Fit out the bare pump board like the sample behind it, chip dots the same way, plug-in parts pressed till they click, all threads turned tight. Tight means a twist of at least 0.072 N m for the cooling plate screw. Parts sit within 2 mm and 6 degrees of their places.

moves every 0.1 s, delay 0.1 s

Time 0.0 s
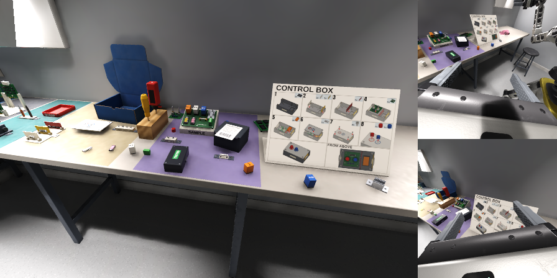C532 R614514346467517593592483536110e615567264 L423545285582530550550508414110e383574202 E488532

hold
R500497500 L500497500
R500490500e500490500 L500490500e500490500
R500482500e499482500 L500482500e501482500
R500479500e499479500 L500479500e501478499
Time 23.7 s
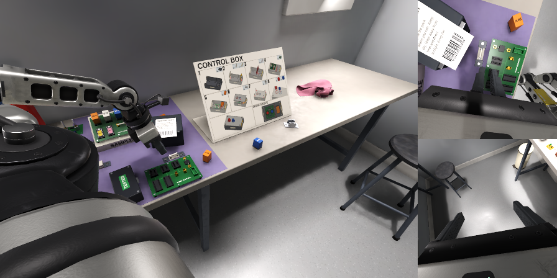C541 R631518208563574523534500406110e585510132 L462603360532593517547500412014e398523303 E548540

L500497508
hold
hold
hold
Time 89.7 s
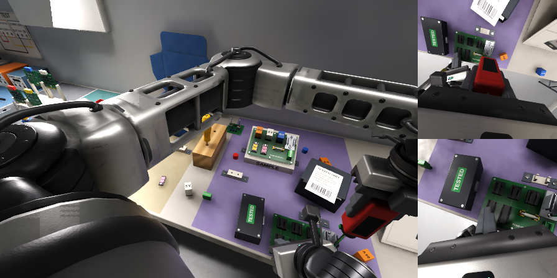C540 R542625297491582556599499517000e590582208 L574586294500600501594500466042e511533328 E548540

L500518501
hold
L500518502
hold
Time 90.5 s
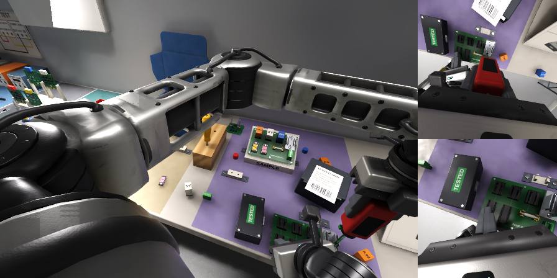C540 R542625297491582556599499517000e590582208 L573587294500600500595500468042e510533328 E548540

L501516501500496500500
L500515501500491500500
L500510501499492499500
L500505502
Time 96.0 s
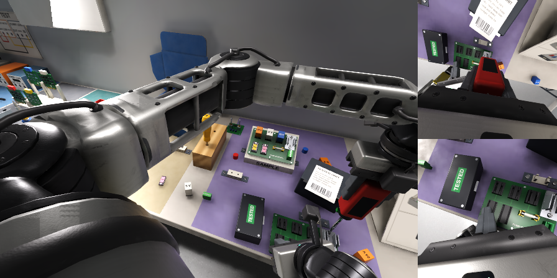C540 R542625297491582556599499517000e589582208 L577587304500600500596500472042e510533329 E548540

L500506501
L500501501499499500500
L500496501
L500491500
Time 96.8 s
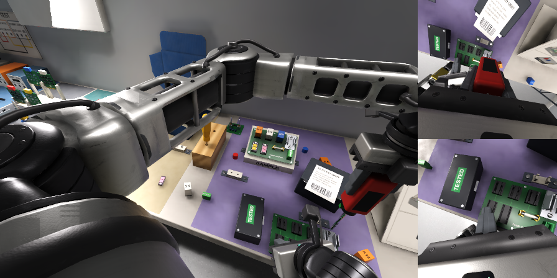C541 R542624296490583555599500517000e589581208 L576577304500600500597500476042e508527329 E548540

R502464499499501500500 L476465529500501500500
R509469496496505501500 L469479539
R520481493493511503500 L466491543500502500500
R536492487488520504500e510489497 L465498544
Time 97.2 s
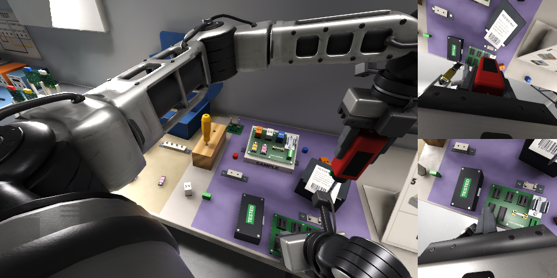C541 R546611295493585551600503509000e593576210 L563565320500600500597500474042e494523337 E548540

R548499482485527504500 L465500544500501500500
R554502480486531504500 L465500545500502500500
R556502480489532503540 L465500545
R556502481494533503540 L465500545501501501500
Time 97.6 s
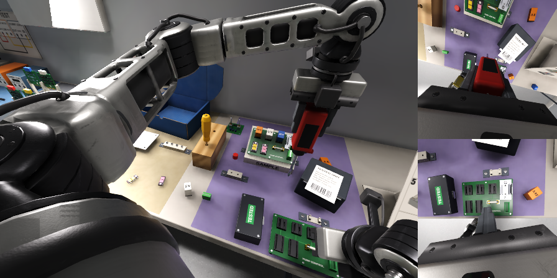C541 R565610288505593536595507470000e597573205 L550565337501600500596499472042e477525342 E548540

R556501481498533503533 L465500544501501501500
R556501481501533504500 L465499544500502500500
R555501482502533505500 L465499545
R554501482501532505500 L465499545500501500500
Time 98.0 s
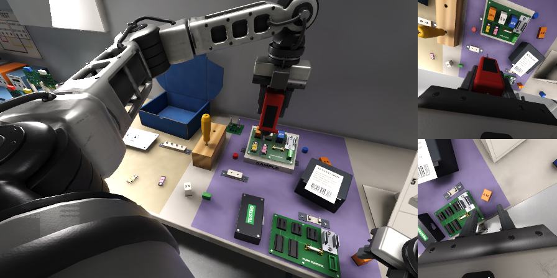C541 R590611280514595528568511428042e600572194 L534565357500600500595500470042e464526343 E548540

R554501481499532505500 L466500544
R555501480496533505500 L465500544501502501500e482497498
R554501480494533504500 L465499544
R549500481491531502500 L466498544500502500500
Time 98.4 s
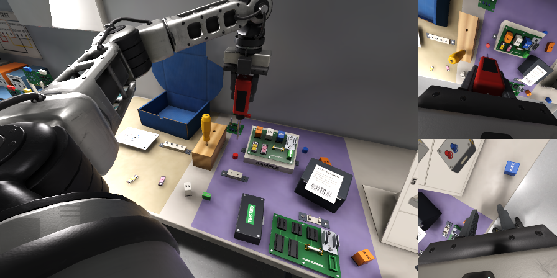C541 R617611270519597514518511402042e602570192 L517565379500600500595500468042e456525343 E548540

R543500483490527500500 L467500542
R529500488493519499500 L474502534
R515500493497510499500 L482503523501501500500
R506500497 L491506512
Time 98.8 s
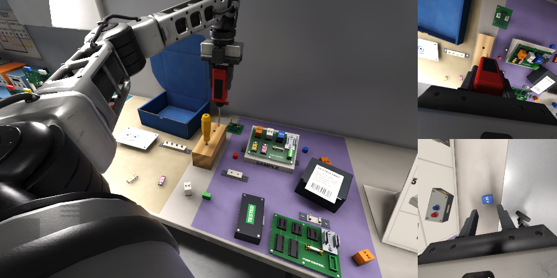C541 R630611265520598499489501401042e603567196 L506566392500600499594500467042e456525343 E548540

L497509504
R500500500 L500507500
R500500500500500500500
R500500500
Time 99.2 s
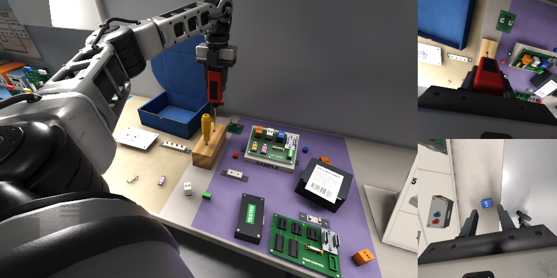C541 R631611265520598498488501401042e603567196 L504569395500600500594500466042e455526343 E548540

hold
L500500500
L501505500
L501511500
L501512500
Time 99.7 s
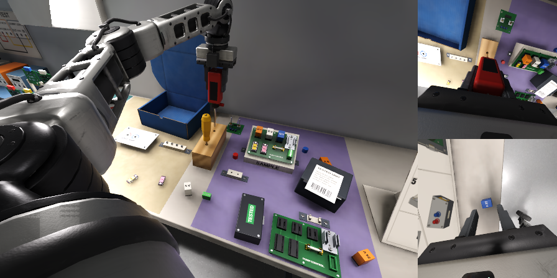C541 R631611265520598498488501401042e603567196 L505571395500600500594500466042e455527343 E548540

L500510499
L500510499
L500511500
L500517500
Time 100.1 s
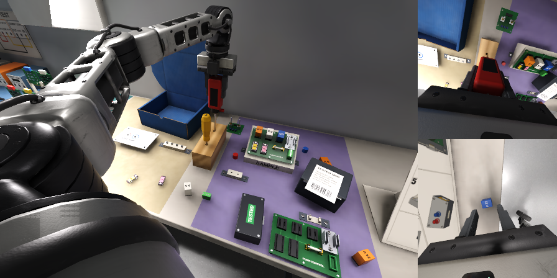C541 R631611265520598498488501401042e603567196 L505576395500600500594501466042e455529343 E548540

L500524500
L500525500
L501521499
L501515499
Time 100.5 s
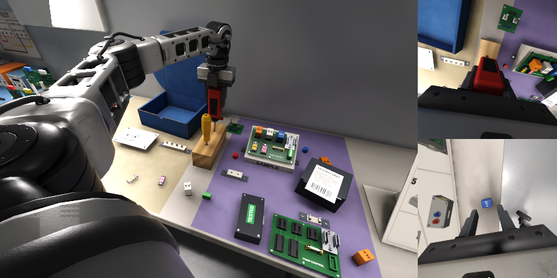C541 R631611265520598498488501401042e603567196 L504586395500600500594500466042e454533343 E548540

L501510500
L501505500
hold
hold
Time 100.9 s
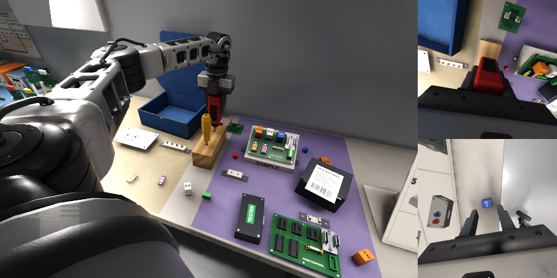C541 R631611265520598498488501401042e603567196 L505590395499600500594501466042e454534343 E548540

R503508500
R506517501
R506521501
R504519500500501499500
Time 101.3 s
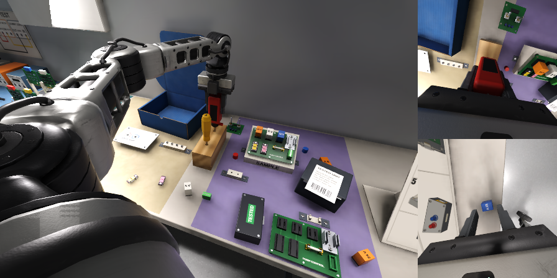C541 R632617265520598498488500401042e602568197 L505590395499600500594501466042e454534343 E548540

R502516500
R501514500500500500500
R500508500
hold
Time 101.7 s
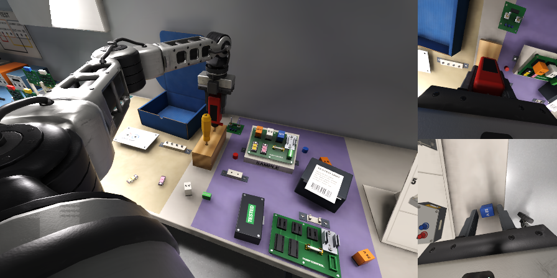C541 R633622265521598498487500401042e601570197 L505590395499600500594501466042e454534343 E548540

hold
hold
R501500500500500500460
R501500500500500500460
R500500500500500500472
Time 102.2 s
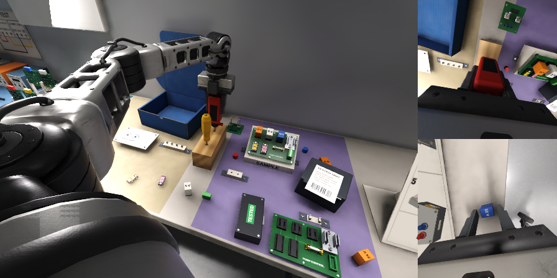C541 R633622265521598498488500401027e601570197 L505590395499600500594501466042e454534343 E548540

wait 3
L500499500
hold
hold
L500499500500500500500
R500498500 L500500500500500500520
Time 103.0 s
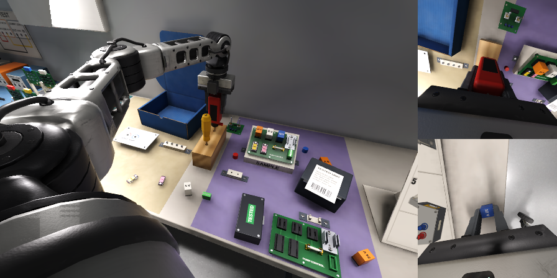C541 R633622265521598498488500401026e601570197 L504590395499600500594501466042e454534343 E548540

R500493500
R500484500 L500498500
R499470501500499500500 L500494500
R496463503499495501500 L500484500
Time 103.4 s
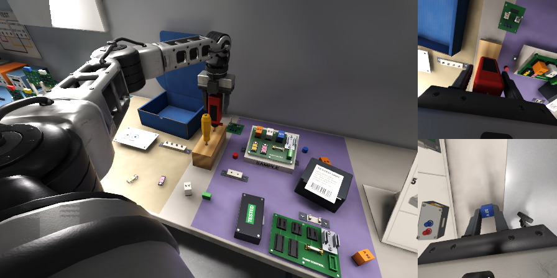C541 R633613265521598498489500401026e602567197 L505588395499600500594501466062e454533343 E548540

R490466506499487501500 L500469500
R484476510500479501500 L500459500
R478488515502471501500 L499457499
R474496518503466500500 L498464495501503499500
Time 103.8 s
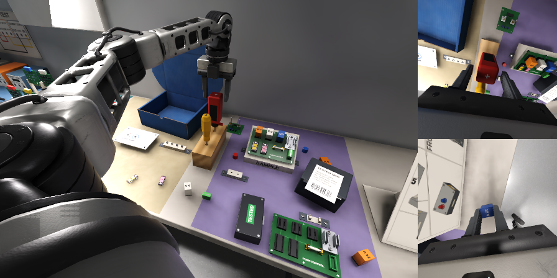C541 R625604271519598506525502403026e604564197 L504571394500600501594500466062e455528343 E548540

R472500519504464497500 L494479486505508497500
R473500518504465495500 L489491477510512496500
R475499516503469495500 L486497470513516497500
R479499514502473495500 L485499466515518498500
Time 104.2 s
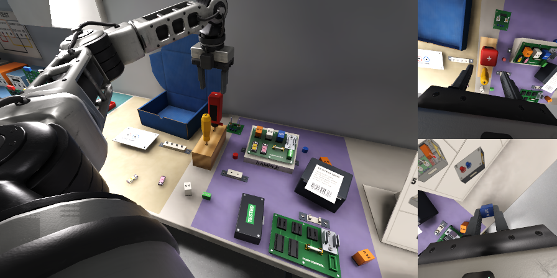C541 R615604277519596519564503424026e604564196 L501566386505599514587502451062e439528339 E548540

R478500515501472494500 L484503460513521500500
R475500517499468492500 L480509453511523503500
R473499518498466491500 L478521448505525505500
R472499517497466492500 L478535446499526506481
